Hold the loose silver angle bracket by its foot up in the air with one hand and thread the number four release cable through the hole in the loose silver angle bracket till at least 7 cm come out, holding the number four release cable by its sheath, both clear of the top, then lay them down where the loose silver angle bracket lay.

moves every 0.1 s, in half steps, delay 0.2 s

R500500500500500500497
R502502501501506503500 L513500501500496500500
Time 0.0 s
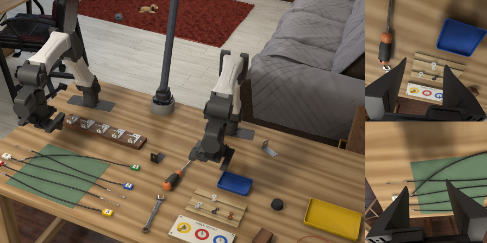C536 R395762590501600500597499474075 L538765552500600501597501474075

R509506500502514505493 L533502503500492500496
R515516502504528514500 L566504509500482500500
R528524504503542523492 L603506521500472500496
R536530502501554531500 L630506534497462501500
R539530499497562535492 L643506548497458501497
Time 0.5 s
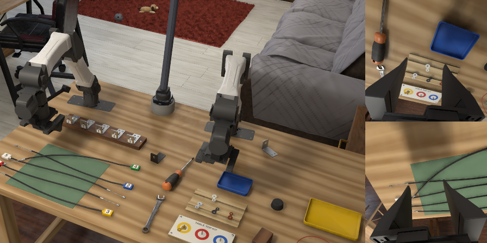C536 R398765590495600503592506461057 L547767553500600502598500483067

R539530497488566537500 L642510566497456501500
R535530495482568540493 L634514580497456501496
R531532494476568542500 L623518595497454501500
R527532492472566542492 L611520604497454501496
R525530489466562540500 L596522611499454502500
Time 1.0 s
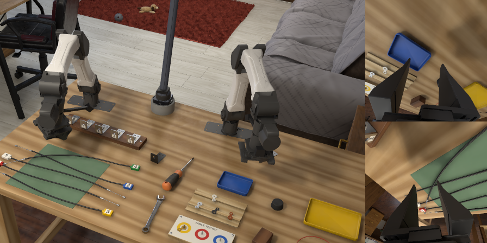C536 R406772589471595506559523422042 L577770566500600501599500516060

R521526487460560539493 L582526620499454502497
R518520485454556536500 L563528620499456502500
R513516485452552533497 L545530615497458501500
R509510484457542528500 L529526599497466501500
R505504487465530522500 L516522573497474501500
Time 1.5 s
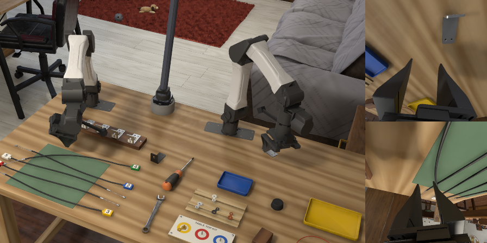C536 R411779587447585500514509401024 L594775589500600501588499548053

R503498490474518513500 L508514548499484502500
hold
hold
hold
R500498500 L499502502498498499500
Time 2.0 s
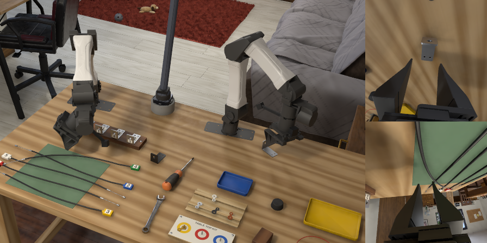C536 R411780585439579496499494400024 L597778599500600501581499558053

R500506496496496503500 L497508505501494498500
R500516491496494503500 L496516507505488498500
R500530488497492501500 L497532510509484496500
R499542490499492502500 L498546508511482497500
R500550496 L496558507
R499552502 L495560504
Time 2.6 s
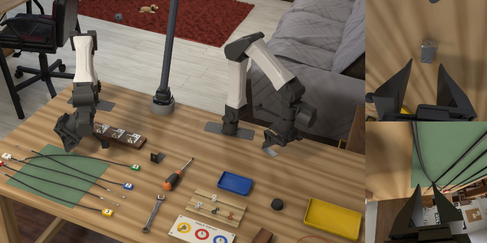C536 R412783583439579492502492400024 L597781600502600504577496563053

R497542505 L496550503
R497532505 L499536502
R497530505503498502500 L499522502
R499530506503498502476 L496520503503500499460
L496520503503500499460
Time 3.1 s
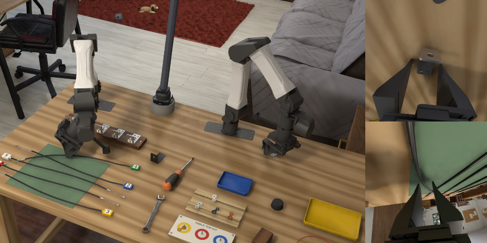C536 R412788582439579491504491400024 L597789601501600506575495566053

L495518502501500503460
L495518502
hold
hold
R499518490 L495514502
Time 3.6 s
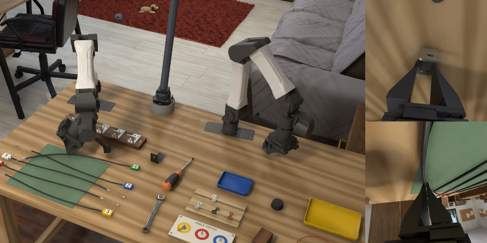C536 R411788584438578492506495400003 L597789601503600507575494566029

R499506490 L495510502
R501484489 L496502503
R501458489 L495492502
R501424487 L496480500
R503398483490502494500 L498466499
R506376481482498495500 L503456495
R512364479473496494500 L505452491
R518356476465492492500 L500452488494498499500
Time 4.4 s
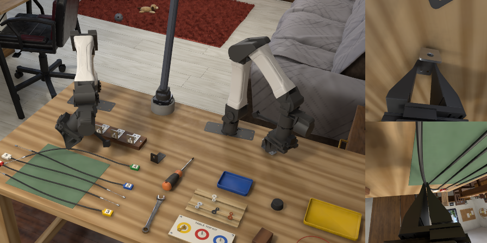C536 R412774583438578491506492400003 L596786602501600509575494566029

R524350474457488492500 L496456486493494501500
R531340478450484490500 L491458479492490502500
R534334485446482490500 L486462472489486503500
R536334493445480492500 L479466463485484506500
R538338501447476493500 L475468458483482506500
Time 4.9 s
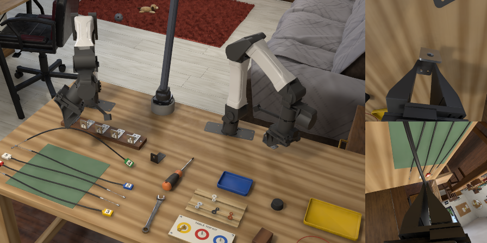C536 R416745578443574464512464408003 L595778599499600505571497570029

R547358506458464497500 L473468455482480508500
R556380506469452506500 L471466454482478511500
R571412503484436516500 L471464454482478511500
R582438500496424528500 L468462455481478513500
R590456500502414538500 L467460456483480514500
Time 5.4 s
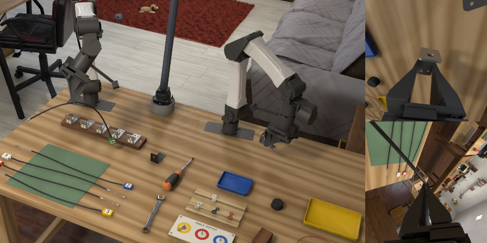C536 R425719579456560433537444425003 L589773591492600494560510579029

R591462501502410545500 L465460455483480514500
R589466502500412548500 L466456458485480514500
R586468502495414550500 L466454458485480514500
R582474500493418549500 L465454460486480517500
R582478498491420548500 L464454459486480517500
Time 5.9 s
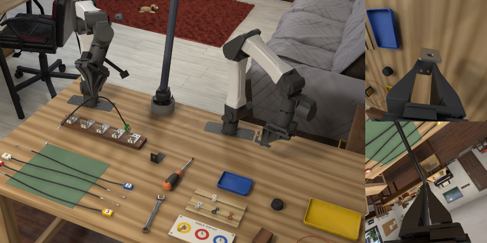C536 R443715579485555418588470464003 L583766582484597483546523586029

R581482499489422549500 L464452462485480519500
R582486498487424548500 L463450463485482519500
R586486498484424548500 L462446465486482520500
R586490498481426549500 L462446465488482521500
R587490501478426547500 L464444466488484521500
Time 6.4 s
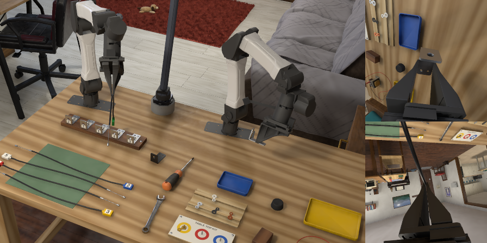C536 R459713579514549414598506520003 L576758575475593472530535589029

R589490502474426547500 L463444468490484522500
R592490504470426545500 L462442469490484522500
R595498507470426545500 L461442471490484522500
R588504511470432541500 L464444475490486522500
R580508513472440537500 L468448480491490520500
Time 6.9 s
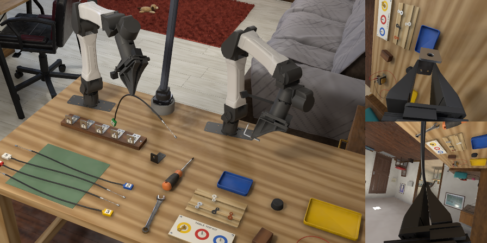C536 R477710580543544421566544560003 L569749569466587464513542590029

R563508510477454528500 L474456485493492517500
R547508506485468519500 L480464491494494510500
R530508503491482511500 L485474494
hold
R512506500 L492482498495500504500
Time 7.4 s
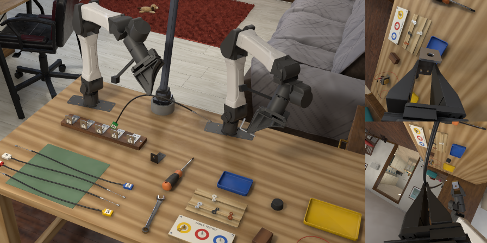C536 R488711582557543430535564568003 L565743566460582460503545589029

hold
hold
hold
hold
L495486497
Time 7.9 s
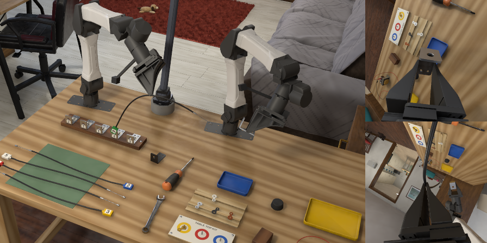C536 R488711582557543430534565568003 L565743566460582460502545589029

hold
hold
hold
hold
hold
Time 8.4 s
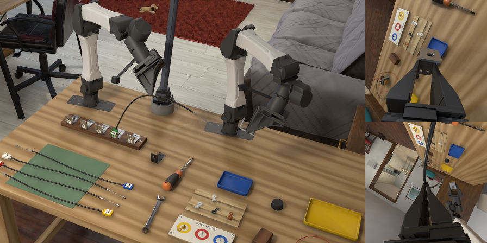C536 R488711582557543430534565568003 L565743566460582460502545589029

hold
hold
hold
hold
hold
L473494483497500501500
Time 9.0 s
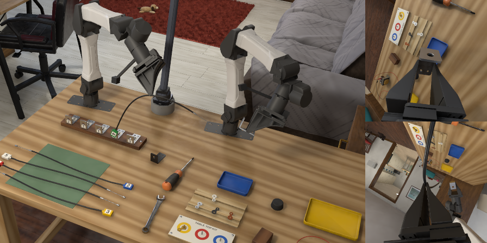C536 R488711582557543430534565568003 L565743566460582460502545589029

L449500469498500499500
L431502464
L425500469498500499500
L429496476
L432492482
L440490489497500501500
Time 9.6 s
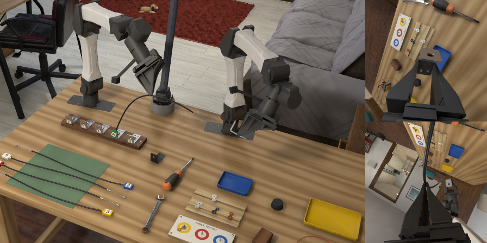C536 R488711582557543430534565568003 L554744561460582460503545589029

L448490494
L465492497
hold
hold
hold
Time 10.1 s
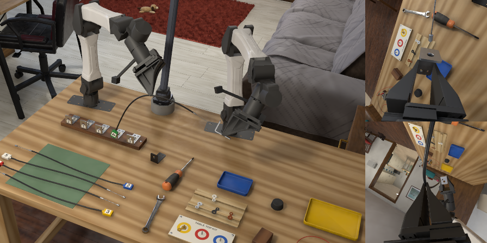C536 R488711582557543430534564568003 L544742559460582460503545589029

L495498493497498498500
L492498489496498495500
L491500488496498495500
L492500491497498496500
hold
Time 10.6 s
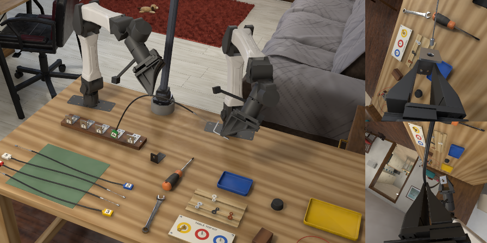C536 R488711582557543430534564568003 L543743558461583459503545589029

hold
hold
L497498498
L493498501498502499500
L493500501
L493500501498502499500
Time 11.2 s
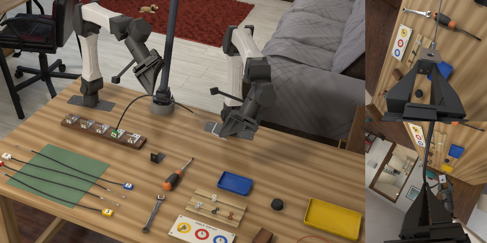C536 R488711582557543430534564568003 L542743558463583459504545589029

hold
hold
hold
L487498502497504501500
L479496504499508502500
L474496506499510502500
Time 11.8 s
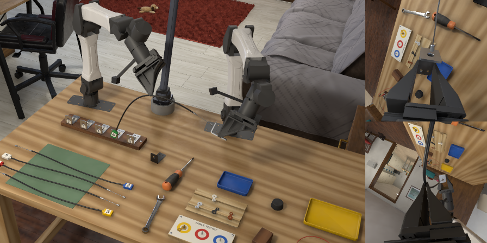C536 R488711582557543430534564568003 L541743558462584460505545589029

L474496506499510502500
R515508497 L479496504
R524512495
R535518495
R543524492498498499500
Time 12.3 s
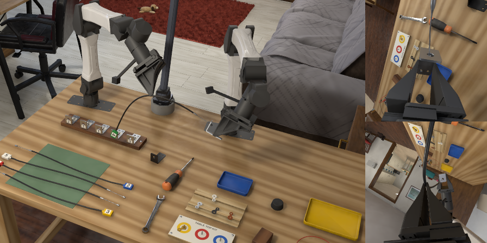C536 R490711582558544431534564569003 L537743559460584462510545589029

R552528490
R556530490
R558534491
R559536492
R558534491
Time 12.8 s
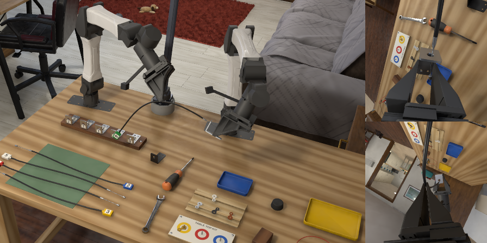C536 R499717581559543431533565569003 L537743559460584462510545589029

R555528492
R545516493
R536504493
R525494493
hold
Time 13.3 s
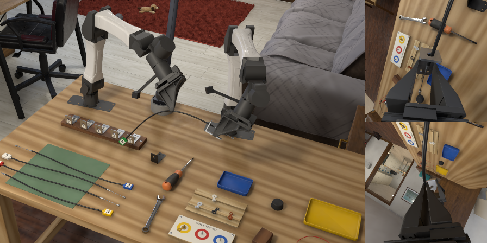C536 R508724580558545432532564570003 L537743559460584462510545589029

hold
hold
hold
hold
hold
